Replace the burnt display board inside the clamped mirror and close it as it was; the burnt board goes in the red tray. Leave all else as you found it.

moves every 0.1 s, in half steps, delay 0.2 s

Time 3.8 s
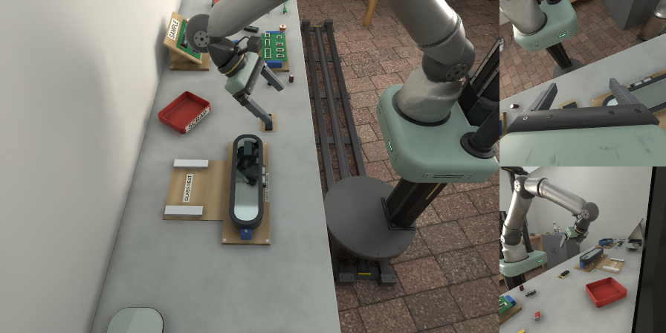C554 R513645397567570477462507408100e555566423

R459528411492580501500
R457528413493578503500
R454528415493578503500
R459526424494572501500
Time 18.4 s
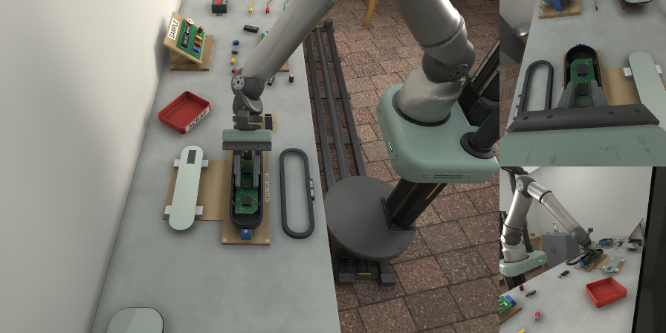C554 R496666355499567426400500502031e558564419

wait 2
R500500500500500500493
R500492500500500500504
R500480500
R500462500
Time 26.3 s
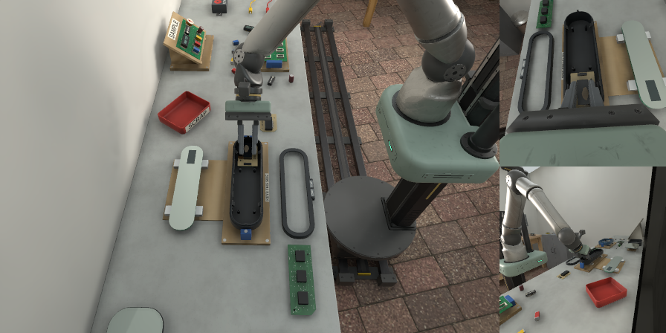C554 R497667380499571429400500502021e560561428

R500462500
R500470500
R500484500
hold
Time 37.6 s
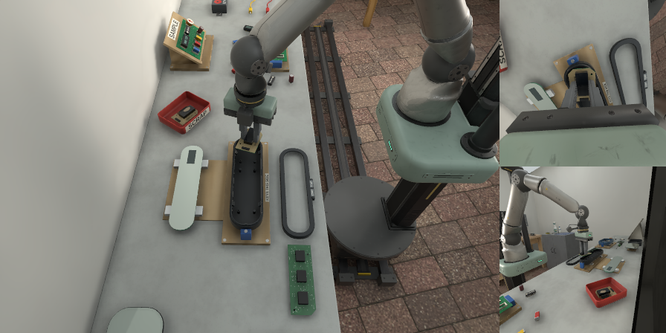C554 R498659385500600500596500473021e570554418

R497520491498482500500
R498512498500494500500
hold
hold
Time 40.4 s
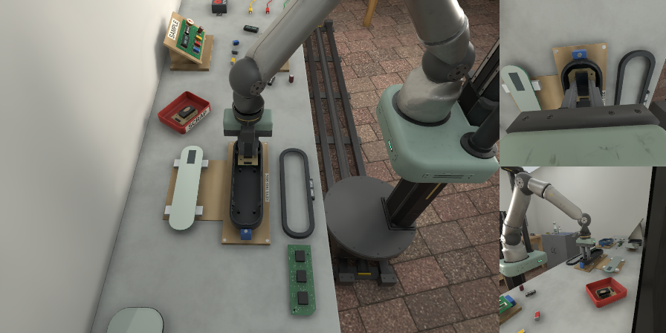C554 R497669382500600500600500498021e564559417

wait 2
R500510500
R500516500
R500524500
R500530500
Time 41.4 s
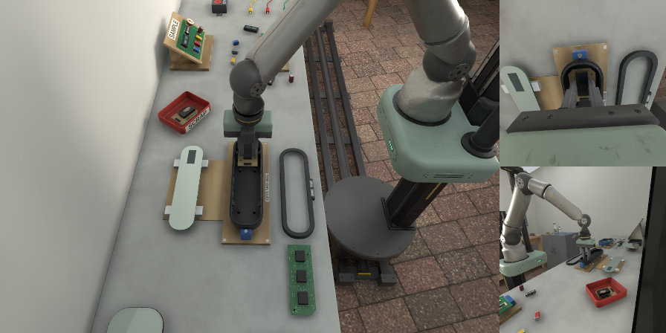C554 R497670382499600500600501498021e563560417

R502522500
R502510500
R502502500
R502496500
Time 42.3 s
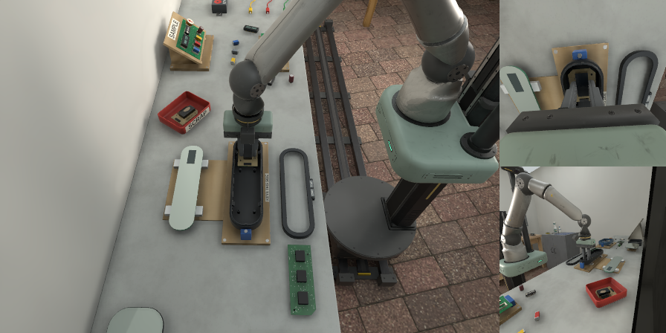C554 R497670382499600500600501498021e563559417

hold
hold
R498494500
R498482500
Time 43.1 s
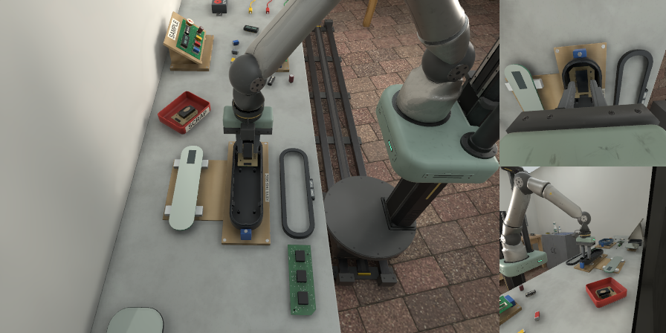C554 R497665382499600500600501497028e565558418

R515490462513550496506
R521496453517562495500
R526498448518568491500
R528500444516572489500
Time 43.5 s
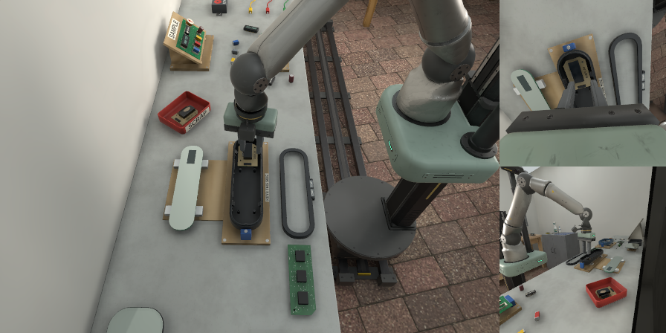C554 R499661377502600506596500473034e567557412

R528500444514572488500
R528500444513572486500
R529500442511572484500
R527500440509570481500
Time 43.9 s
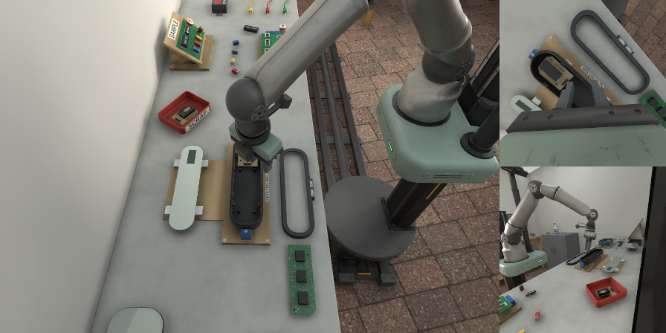C554 R506660365515598514568500427034e565562400

R527498438505570481500
R528498436502572480500
R528498436500572480500
R526500436497572481500
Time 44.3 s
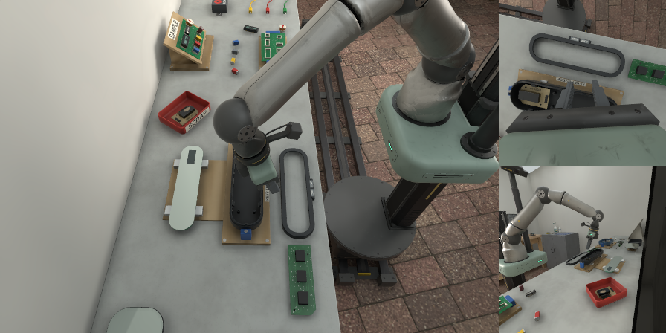C554 R512660351535594507520500402034e561570392

R524498433495572481500
R522496433493570482500e510490500
R520498433489570484500e518480503
R521496431486572485500
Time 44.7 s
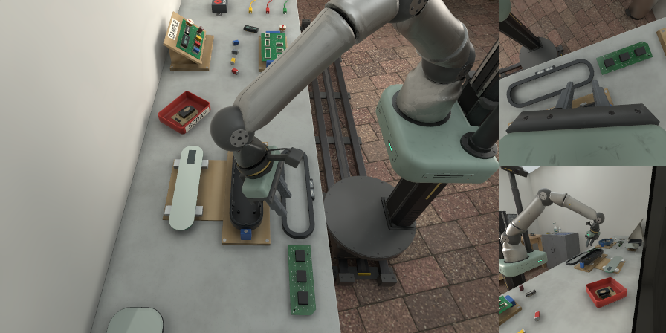C554 R518660337546587483465500406034e560571391

R516496432486572487500
R514496433484572489500
R512498433481572491500
R512502435481570495500
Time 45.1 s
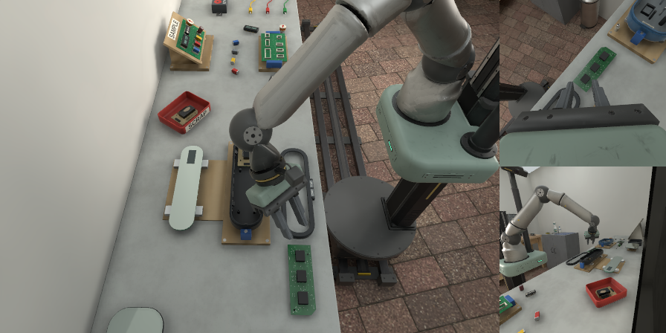C554 R522659323540580455425500434034e565566392

R510516443482562497500
R507534459486550500500
R502542476492532501500
R502538490496514501500
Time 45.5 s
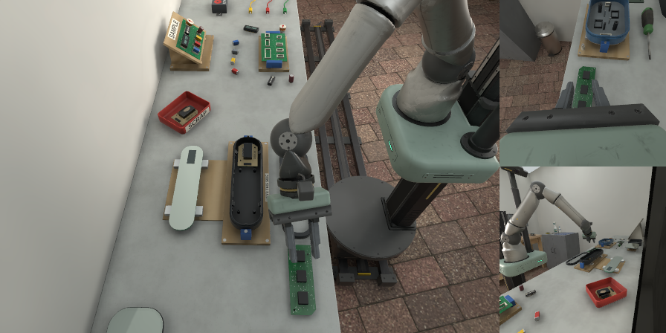C554 R525660307510569428401500487034e570561395

R501524496
hold
R502502498500500500500
hold
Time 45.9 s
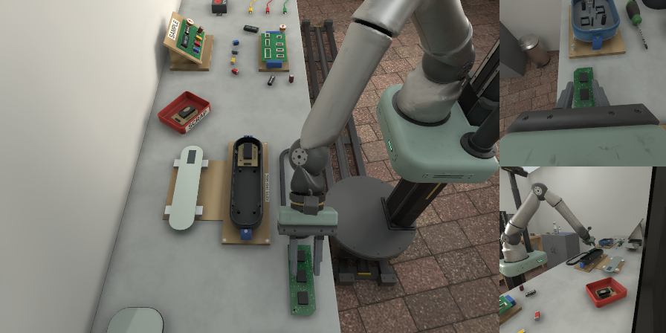C554 R525668304498566425400500502034e567563395

R500500500
R500504502
R500514502500502500500
R500524502
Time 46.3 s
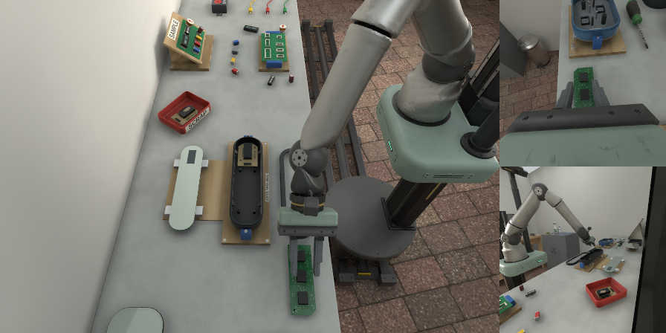C554 R525668304498566425400500502034e567563395

R500530500
R500530500
R500526502
R498516502
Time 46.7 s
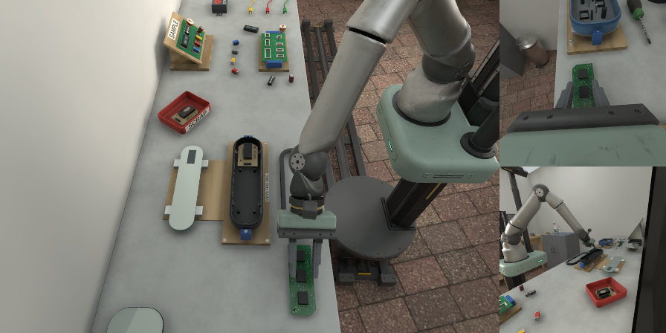C554 R525673304497566425400500503034e564566394

hold
hold
R500500500500500500480
R500500500
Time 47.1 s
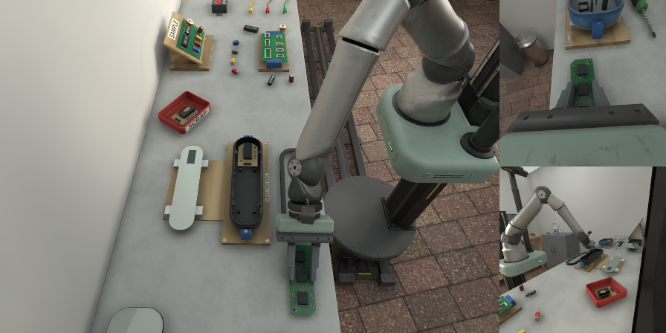C554 R525677304497566425400500503034e562568394

hold
hold
hold
R500500500500500500493
R500500500500500500504
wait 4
R500486500
R500470502
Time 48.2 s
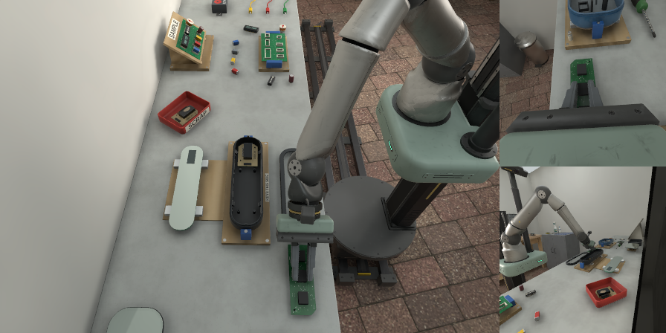C554 R525677304497566425400500503019e562568394

R497446506
R491426515
R481422537
R469432558
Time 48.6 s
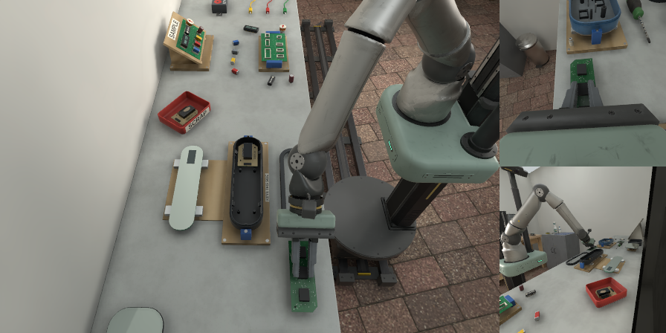C554 R525672304497566425400500503019e565564395

R456460577
R450484589
R447496594e490498531
R447500594
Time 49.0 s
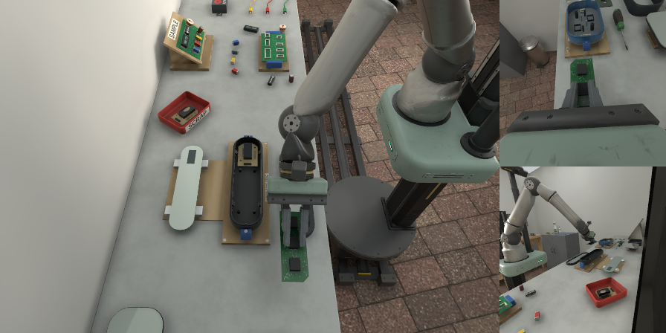C554 R518656317497566425400500503019e572556403

R447500594500498500500
R447502594
R452508587
R458514576
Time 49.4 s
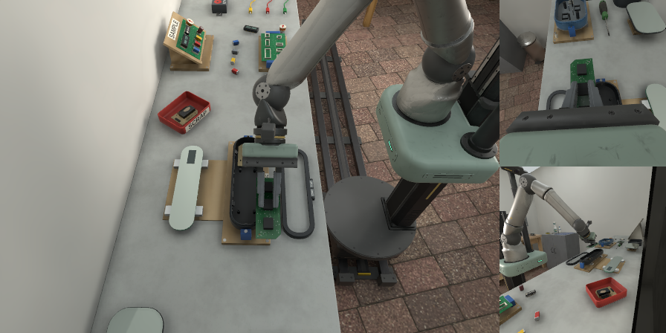C554 R506655338498566425400500503019e569556410

R470520552
R485522526
R497514508
hold
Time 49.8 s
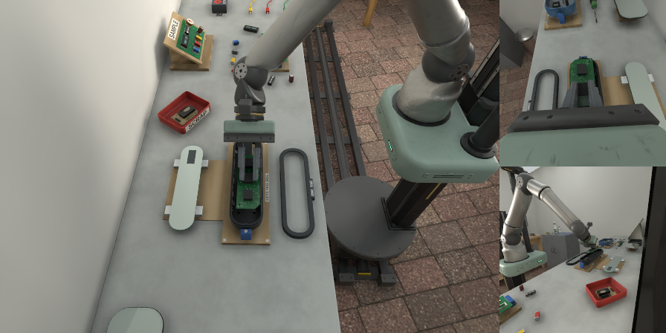C554 R497658353498566425400500503019e563559416

R500500500
hold
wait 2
R500504500
R500508500
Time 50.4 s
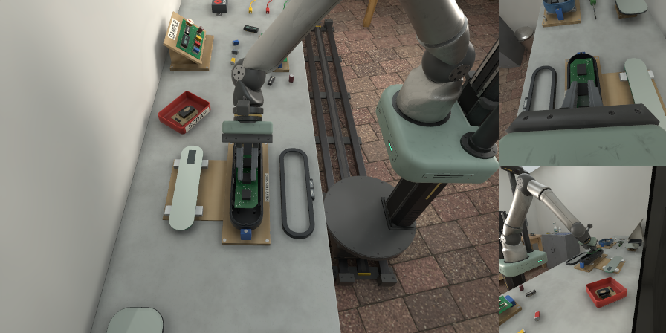C554 R496660355498566425400500502019e562560416

R500512500
R500514500
R500518500
R500522500
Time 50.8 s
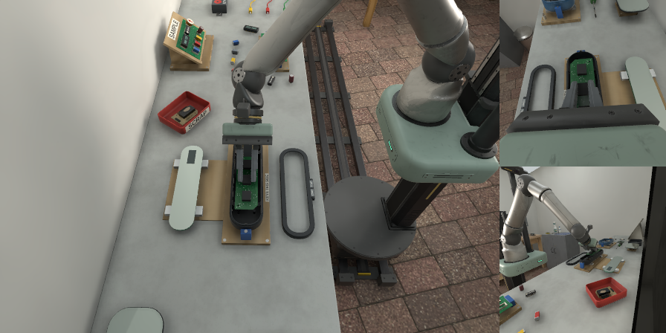C554 R496662355498566425400500502019e561561416

R500518500
R500510500
R500506500
hold
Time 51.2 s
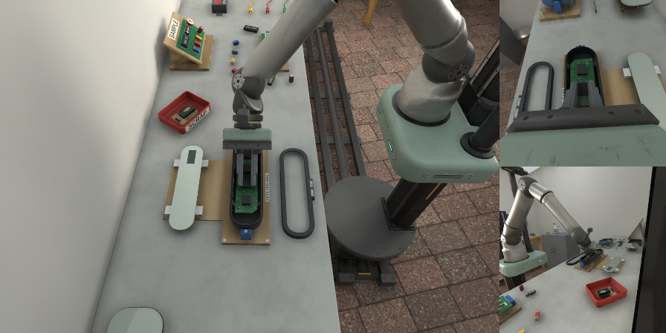C554 R496666355498566425400500502019e559563416

hold
R500508498
R501516494
R501522492
R499528492
R500532490
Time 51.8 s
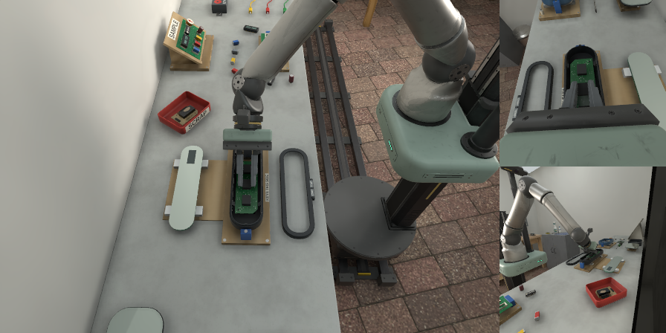C554 R496666355498565424400500502019e558564416

R500534490
hold
R500532490
R499522492
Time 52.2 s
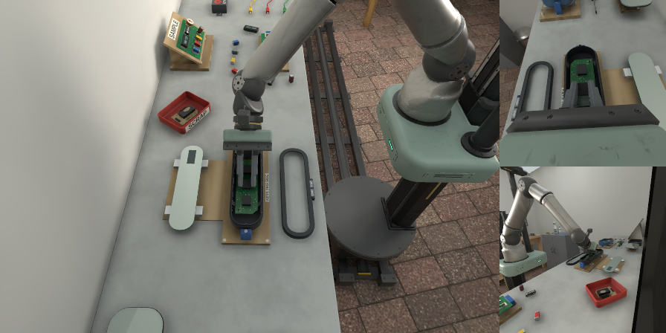C554 R496667355498564423400500502019e558564417

R501510496
R500502498
R500496500
R500494500
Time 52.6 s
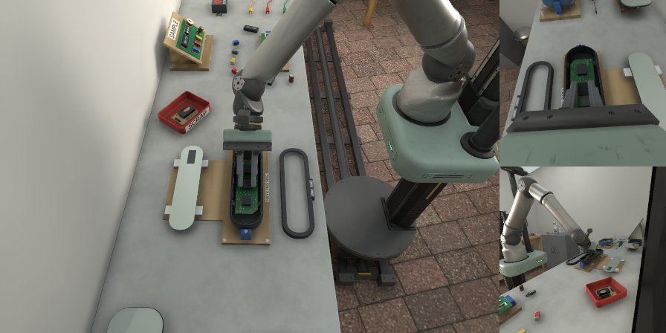C554 R496667355498564424400500502019e558564417

hold
hold
R500494500500500500512
hold
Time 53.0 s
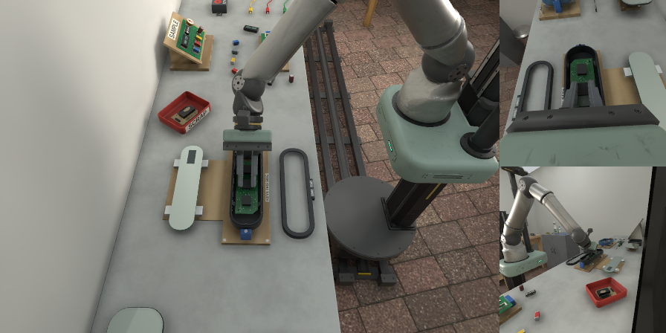C554 R496667355498566425400500502019e559564416

hold
hold
R502496500
R500486500
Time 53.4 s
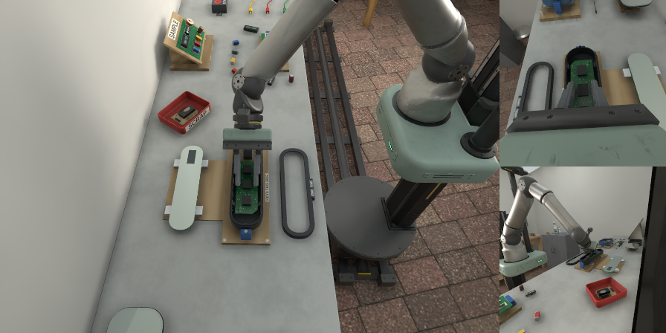C554 R496666355498566425400500502031e559563416

R496476501
R487470502
R469472505498500500500
R443480510496500499500
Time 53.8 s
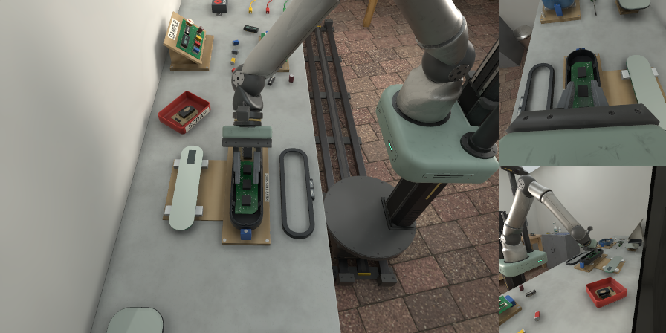C554 R496663355498566425400500502031e560562417

R422490515496500499540
R410496514496500499540
R406502514496500501535
R406510516496500501500
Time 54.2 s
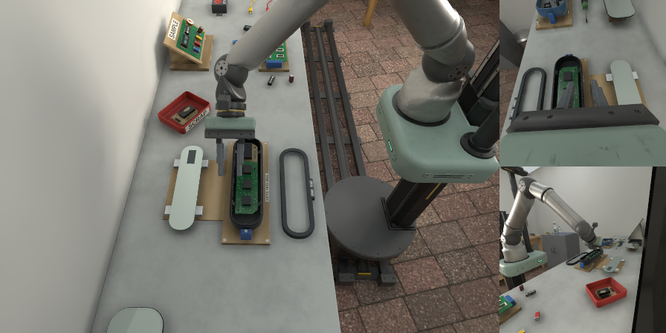C554 R484658357499564423400500502037e556566417

R418522514
R437538511496502501500
R460542505
R481534503
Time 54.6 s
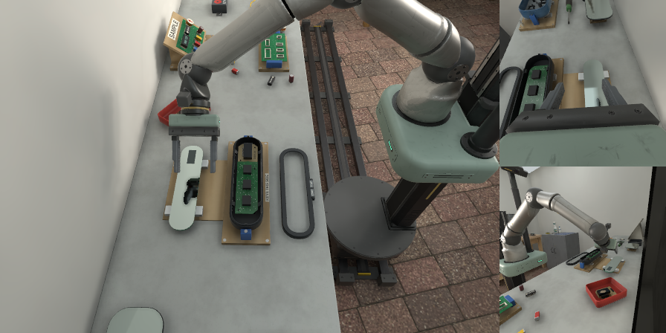C554 R464661360499563422400501502072e544581418

R496518501
R500506500500500500500
R500502500
hold
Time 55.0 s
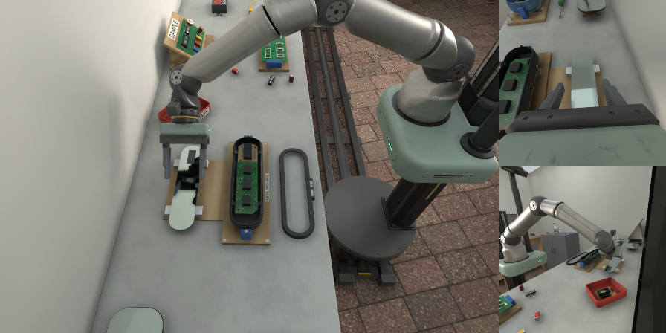C554 R459668361498561421400500502072e539589418

hold
R500506500
R500514500e499504494
R500524502500502502500e497508493
R500528500
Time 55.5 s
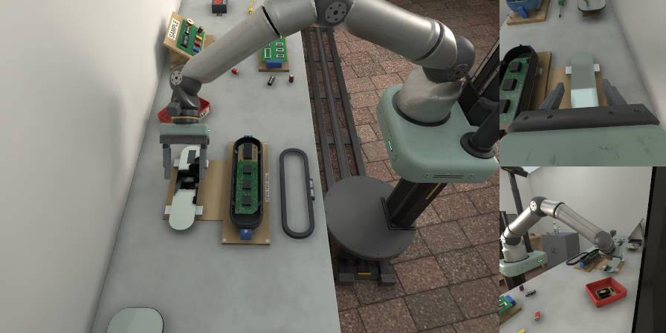C554 R459668361498561421400500502072e539590418

R500524500
R500516500
hold
R500502500
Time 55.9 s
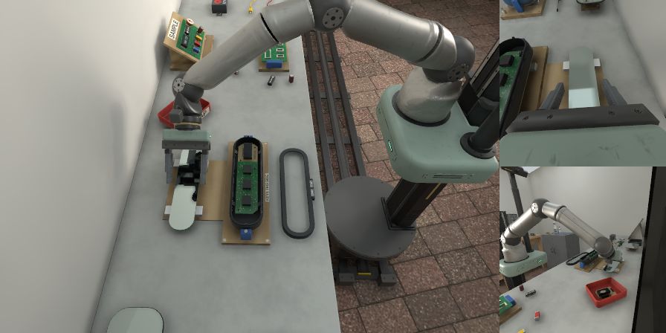C554 R459674361497561421400499503072e538592417

R500500500500500500483
hold
hold
hold
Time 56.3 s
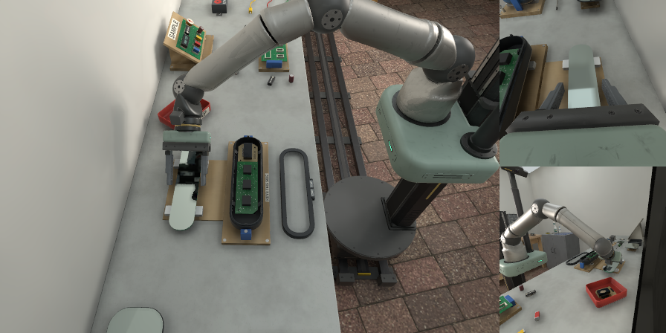C554 R459675361497561421400499503072e538593418

hold
R500500500500500500497
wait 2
R500488500
R502472500
R512448500
R525430498
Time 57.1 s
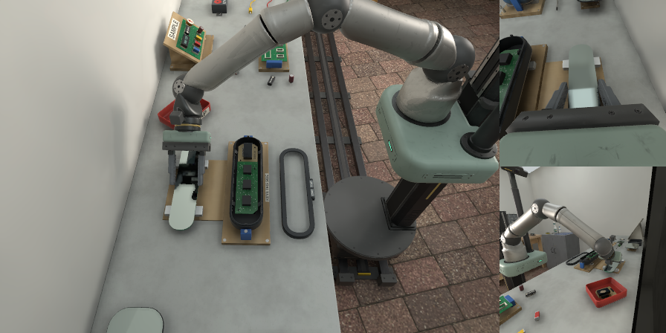C554 R459674361497561421400500503058e538592418

R553434497
R580452498
R596474497
R604492498
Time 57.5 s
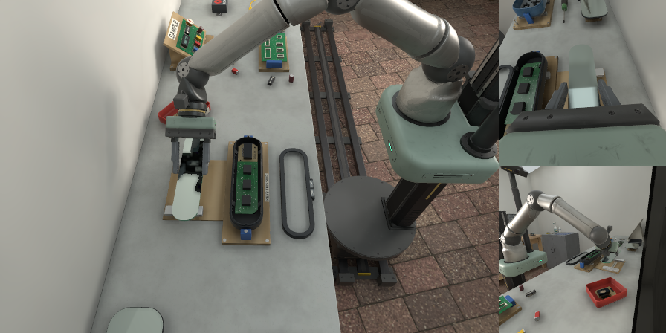C554 R465661361497561421400499503058e545580418

R600502498500498498500
R587508499
R561514499
R533514498
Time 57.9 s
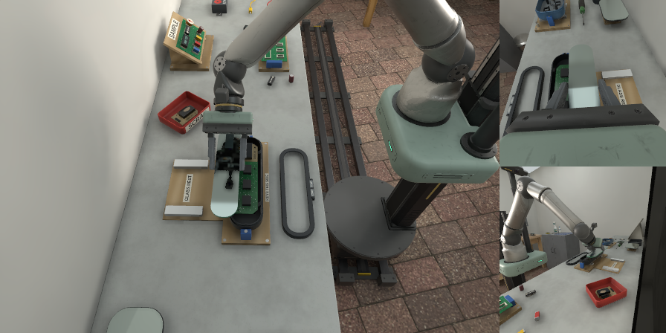C554 R487658360497561421400499503058e557564420

R512510500
hold
hold
hold
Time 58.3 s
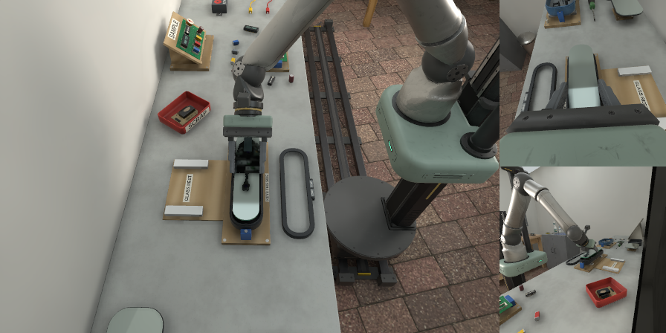C554 R496661360498561421400500503058e561561421

R500502500
R500506500
R500510500
R500512500
R502512500
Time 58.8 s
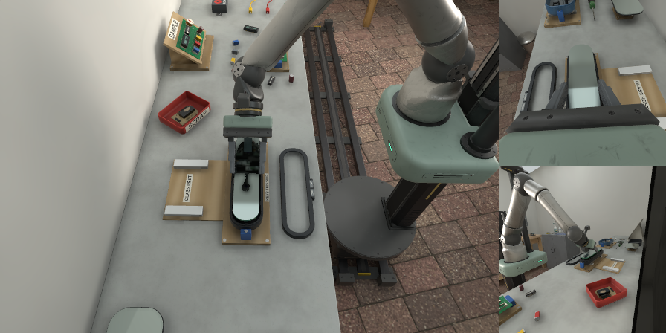C554 R496661360498561421400500503058e560562421

R502510500
R500504500
hold
hold
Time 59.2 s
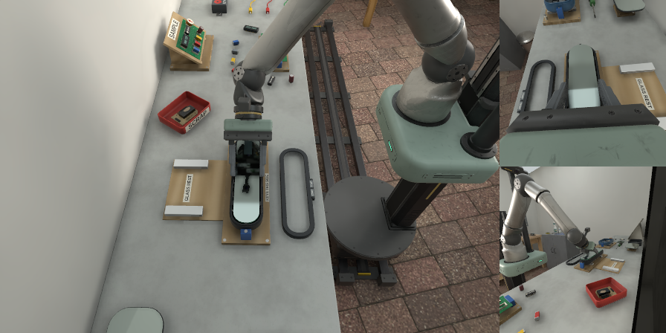C554 R497664360498561421400500503058e559563421

R500502500500500500510
hold
hold
hold
R500494500
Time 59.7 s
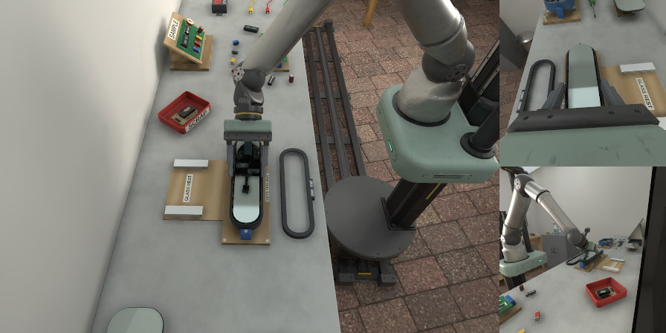C554 R497664360498561421400500503068e559563421

R500484500
R510476500
R527474499502500500500
R551478497504500501500
R576486495504500499500
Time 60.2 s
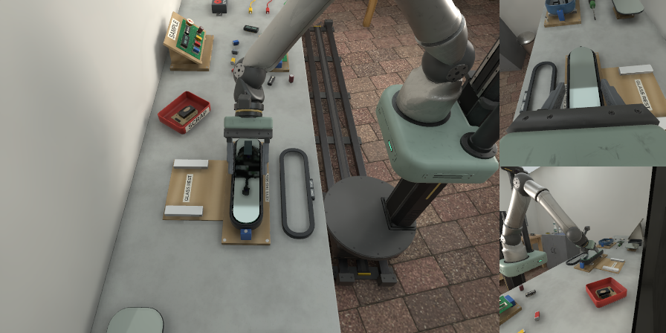C554 R497661360498561421400500503068e561561421

R590498496506500499534
R594508495506500499500
R584522497506498499500e536478490
R563538497506498499500
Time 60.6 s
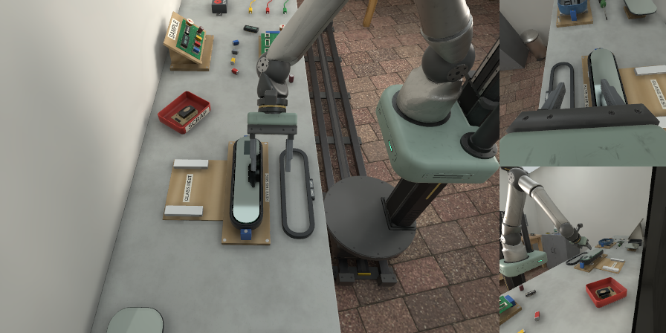C554 R513658360497564423400500503073e572553421

R539544497
R518534501
R506520501
R502508500
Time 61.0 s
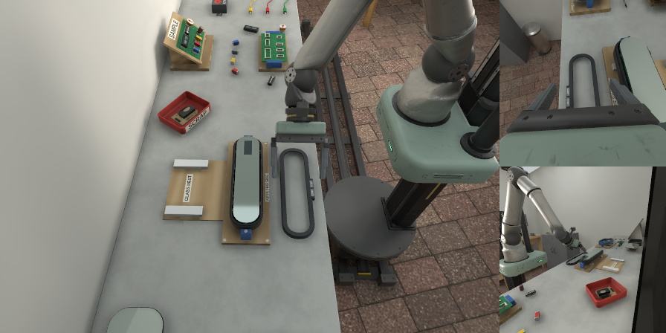C554 R527665359498567426400500502102e575551420

R500502500
hold
hold
R498510500
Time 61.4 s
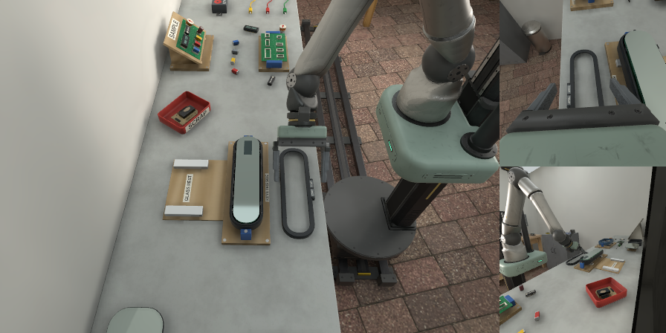C554 R528668359498567426400500502102e573552420

R498524500
R498536500
R500540500
R500536500
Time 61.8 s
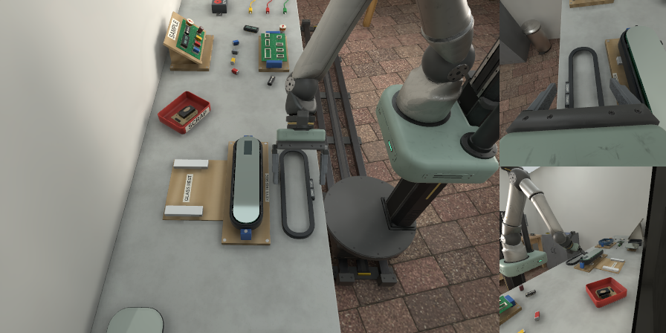C554 R528672359498567426400500502102e571553419

R500524500
R498512500
hold
R500500500
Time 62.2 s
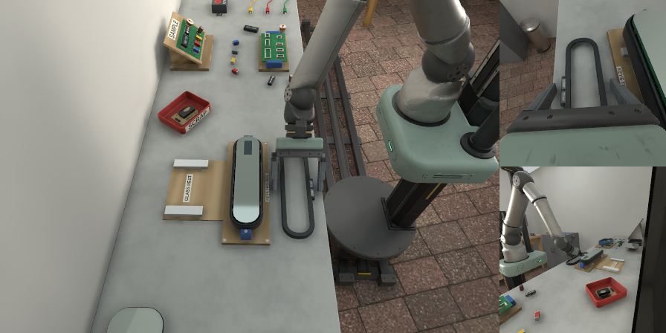C554 R528678359498567426400500502102e565558419

R502498500500500500460
R500500500500500500460
R500500500500500500460
R500500500500500500490
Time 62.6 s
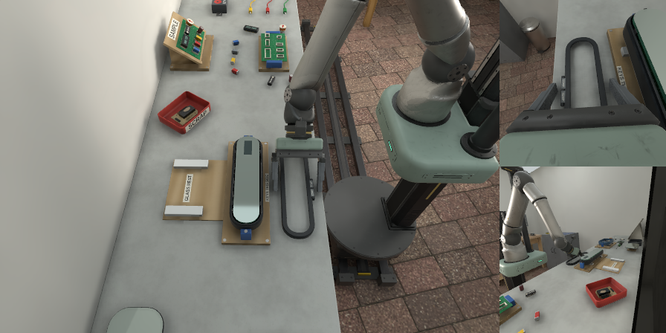C554 R528678359498567426400500502084e565558419

R500500500500500500490
R500500500500500500490
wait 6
R500490500
R498474500
R496452499
R488434500
